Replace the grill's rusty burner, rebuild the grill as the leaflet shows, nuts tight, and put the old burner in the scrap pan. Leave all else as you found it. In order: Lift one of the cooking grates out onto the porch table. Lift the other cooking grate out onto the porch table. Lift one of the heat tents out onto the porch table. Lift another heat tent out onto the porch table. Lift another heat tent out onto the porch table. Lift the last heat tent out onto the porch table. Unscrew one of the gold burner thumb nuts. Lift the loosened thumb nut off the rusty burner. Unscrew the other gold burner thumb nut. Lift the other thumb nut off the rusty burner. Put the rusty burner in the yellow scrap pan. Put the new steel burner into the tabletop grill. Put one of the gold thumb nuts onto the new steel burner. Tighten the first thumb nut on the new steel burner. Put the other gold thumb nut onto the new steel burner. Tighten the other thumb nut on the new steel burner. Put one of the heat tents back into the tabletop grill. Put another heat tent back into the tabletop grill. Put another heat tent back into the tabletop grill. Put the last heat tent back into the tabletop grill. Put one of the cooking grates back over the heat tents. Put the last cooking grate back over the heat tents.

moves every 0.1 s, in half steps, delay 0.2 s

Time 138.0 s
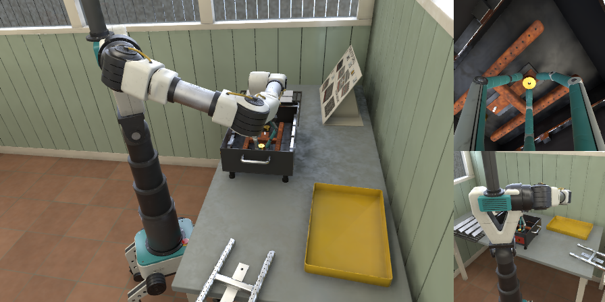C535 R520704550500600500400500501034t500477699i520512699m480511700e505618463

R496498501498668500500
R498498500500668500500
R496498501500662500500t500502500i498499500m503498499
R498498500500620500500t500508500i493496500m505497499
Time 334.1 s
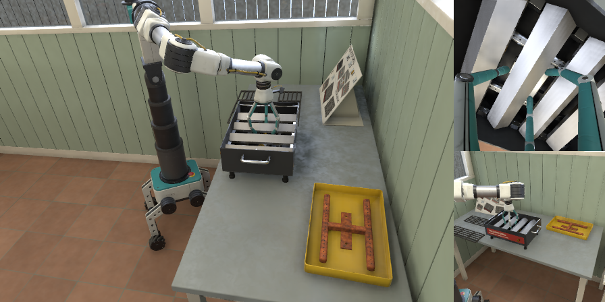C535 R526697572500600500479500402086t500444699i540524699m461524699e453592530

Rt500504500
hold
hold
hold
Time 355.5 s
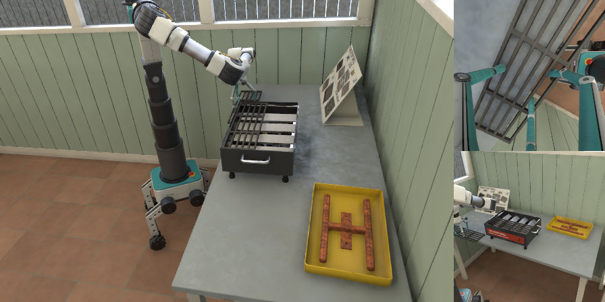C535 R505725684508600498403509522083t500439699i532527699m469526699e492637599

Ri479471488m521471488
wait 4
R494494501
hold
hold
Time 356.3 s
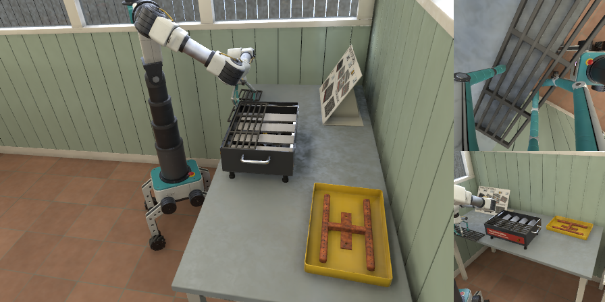C535 R505725684509600497403509522062t500440698i511523695m489523695e492637599

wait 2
R496482501
R496468501
R498444500
R500418502
R500388502e525452490
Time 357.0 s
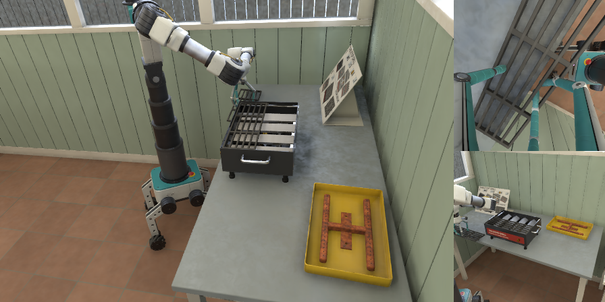C535 R504723684508600498403508522062t500440699i511524695m489524695e492637598

R498356502e531442492
R496334503e534434496
R498320500e536428496
R498322490e531430492
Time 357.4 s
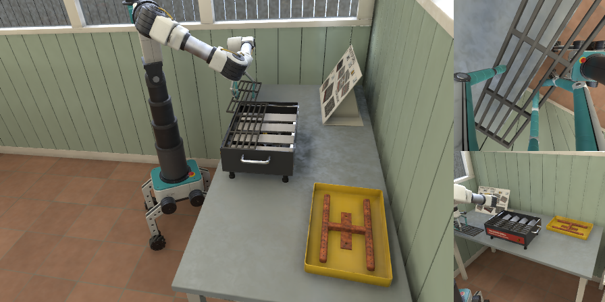C535 R505707684507600498403507522062t500440699i511524695m489524695e495632597

R504332477e527428481
R508362452e515436457
R515394426e502442429
R523432392e481452394
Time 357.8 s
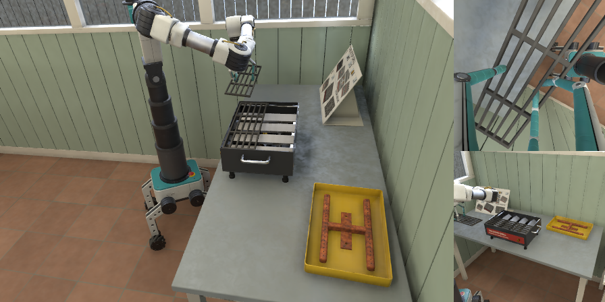C535 R505682682507600498403507522062t500440699i511524695m489524695e500621596

R531460366
R537478345
R539486333
R541490328
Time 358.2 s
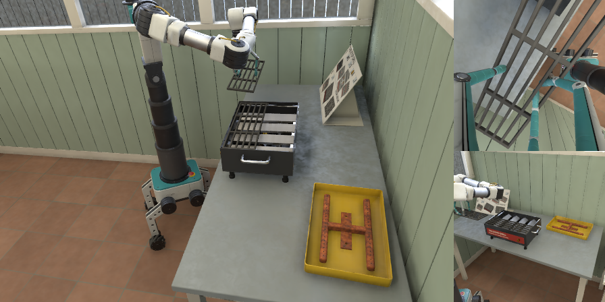C535 R509672666507600498403507522062t500440699i511524695m489524695e498614583

R540490326
R540490326
R540490326
R540490326
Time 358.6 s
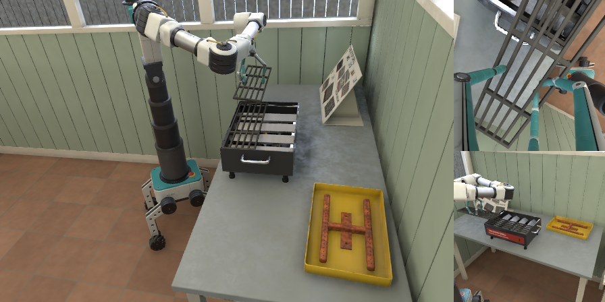C535 R516672640507600499403507522062t500440699i511524695m489524695e487608559

R540488326497500496500
R540488326
R540488326
R540488326
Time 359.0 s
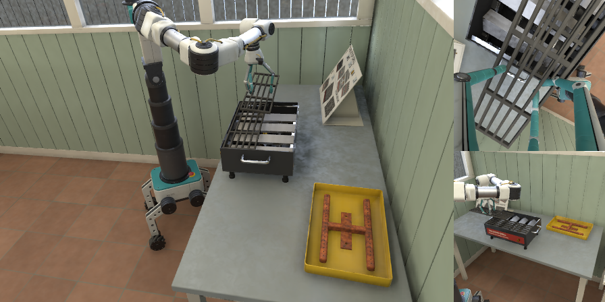C535 R522672616507600498403507522062t500440699i511524695m489524695e471600542

R541490328
R539492333
R535494343
R529506367
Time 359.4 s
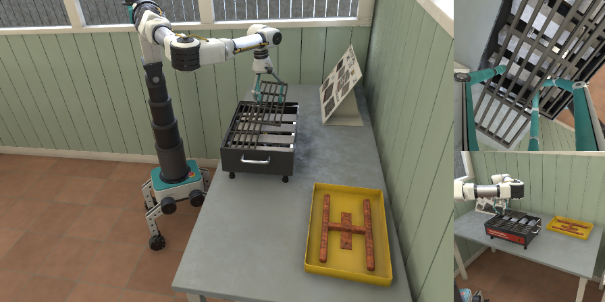C535 R530672586507600498403507522062t500440699i511524695m489524695e457592532

R522518397
R513532435
R506536466
R500526488
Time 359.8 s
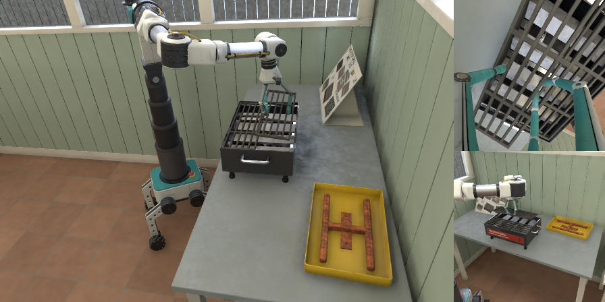C535 R535675565507600498403507522062t500440699i511524695m489524695e450587529

hold
R496498501
hold
hold
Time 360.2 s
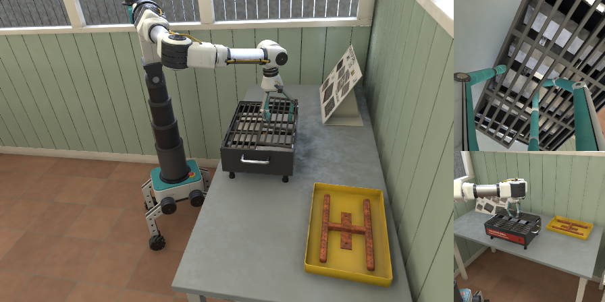C535 R536681562507600498403508522062t500440699i511524695m489524695e450588529

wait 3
R497488505
hold
R499488504502498498500
hold
hold
R496488503500500498500
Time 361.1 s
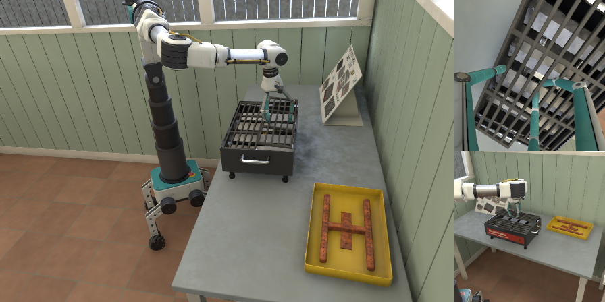C535 R536681562508600498403508522062t500440699i511524695m489524695e450588529

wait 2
R496490503
R496494503
R496498501
R496502501
R496502501
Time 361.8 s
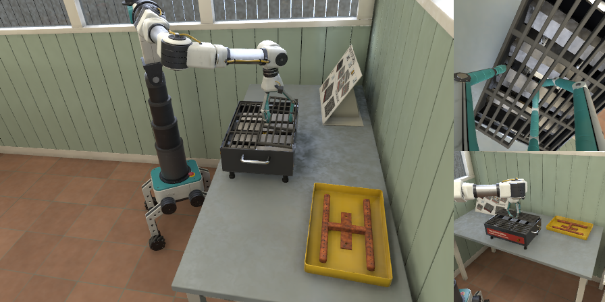C535 R536681562508600498403508522062t500440699i511524695m489524695e450588529

R494502503
R494502503
R494502503
R496502503498500498500
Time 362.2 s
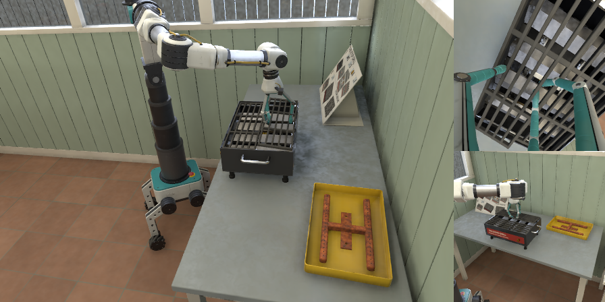C535 R536683562508600498403508522062t500440699i511524695m489524695e450588529

R496502503
R496502503
R496502503
R496500503
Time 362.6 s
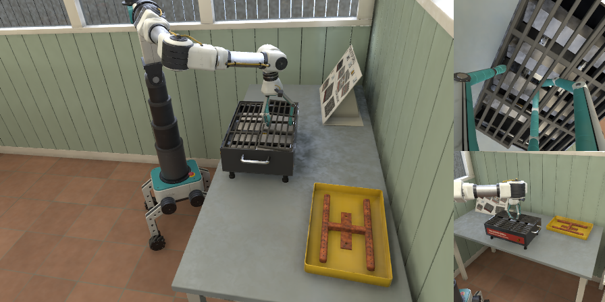C535 R536685562508600498403508522062t500440699i511524695m489524695e451589529

hold
hold
R496492503500500500500
hold
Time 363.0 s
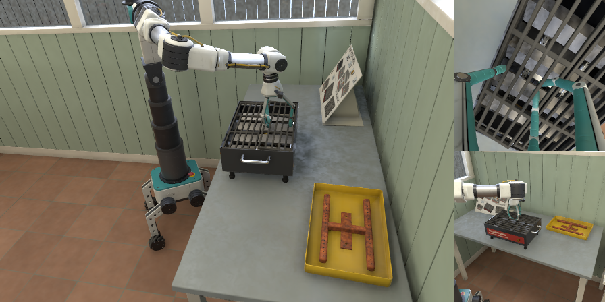C535 R536686562508600498403509522062t500440699i511524695m489524695e451589529

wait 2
R496498503500500502500t500544494i480480491m521480491
Rt500525499i501493500m499493500
Rt500503501i528508505m472508505
Rt500495501i540513504m460513504
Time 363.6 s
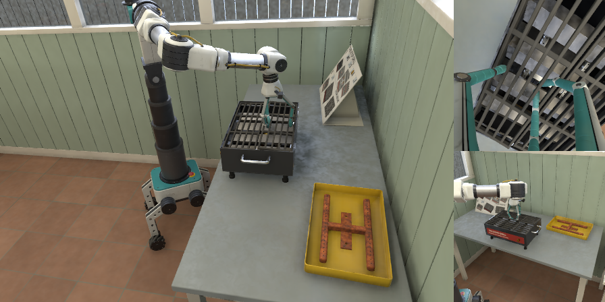C535 R536687562508600498403509522063t500441698i511525695m489525695e451589529

Rt500494501i540512501m459512501
Rt500495500i523505499m477505499
Rt500499500i516500499m485500499
Ri510497499m488497499
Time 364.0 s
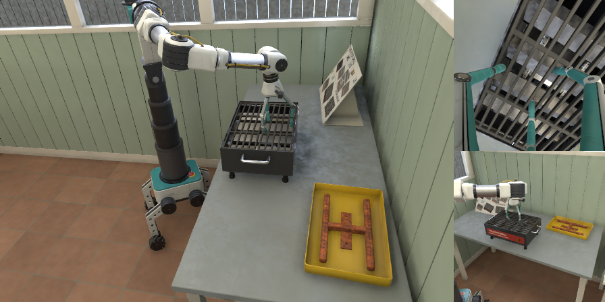C535 R537686562508600498403508522114t500436700i552536699m448536699e451590529

Rm488498499
Ri508498499m488499499
hold
Ri509499500m487499499
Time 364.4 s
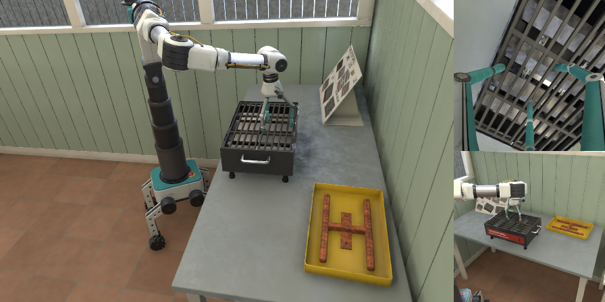C535 R536686562507600498403508521115t500436700i556533699m446532699e451590529

hold
hold
Rm487500499
Rm486500499
Ri509499499
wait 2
Rm485500498
R500492502
R500482502
R501460504
R499432504
R485402507500500502500t500495500i515503499m480505498
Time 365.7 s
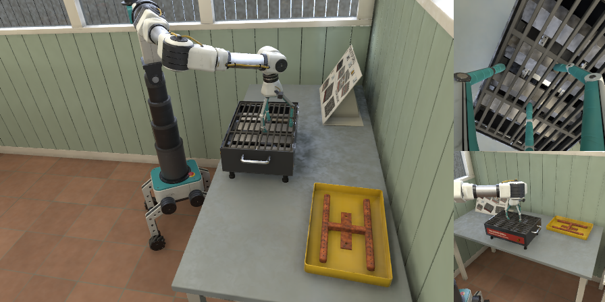C535 R536686562507600498403507521114t500436700i555532700m445531700e451590529

R461380511501500506500t500489500i512507499m479509497
R434372516502500510500t500485500i507509500m495508500
R406378521502500512500t500484500i506509501m499507502
R398398522502500512500t500484500i508508501m498507502e440458480
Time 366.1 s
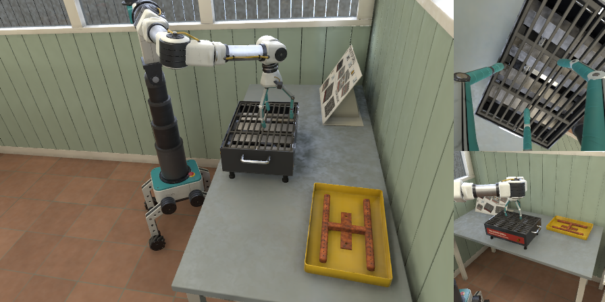C535 R535674562507600498403507521141t500430700i569535699m425536697e449586528

R408420520t500485500i510507501m493507502e442466484
R434446516m494504501
R461470511
hold
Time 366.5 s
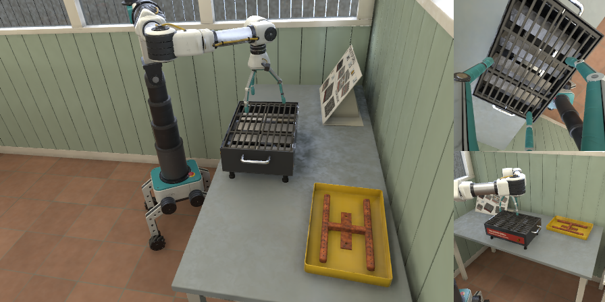C535 R521657565502600499402502521174t500407700i581547700m419547699e440579525

R492494503
hold
hold
hold
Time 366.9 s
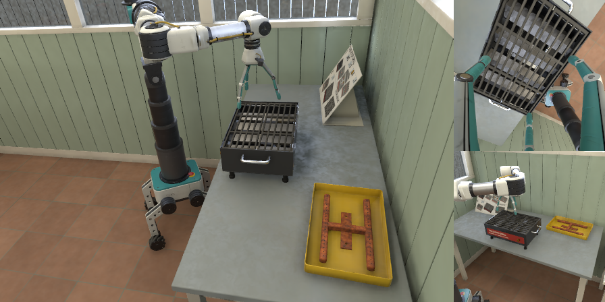C535 R516654567501600499402501521175t500403700i584548700m416548700e437578524

hold
hold
R498500500
hold
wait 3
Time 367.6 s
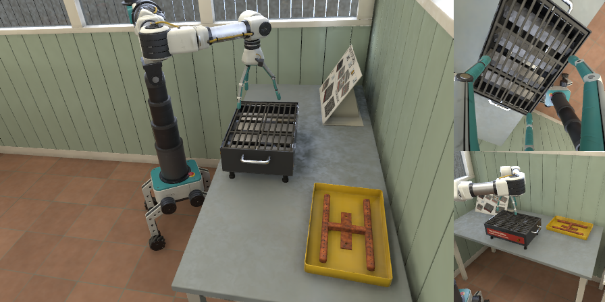C535 R516654566500600499402501522175t500403700i584548700m416548700e437578524

R496496503
hold
hold
hold
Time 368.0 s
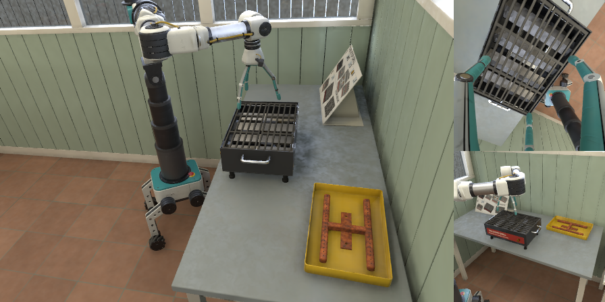C535 R516654566500600499402501522175t500403700i584548700m416548700e437578524

hold
hold
hold
hold
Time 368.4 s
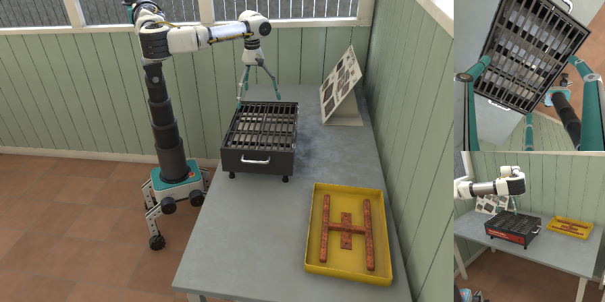C535 R516654566500600499402501522175t500403700i584548700m416548700e437578524

done
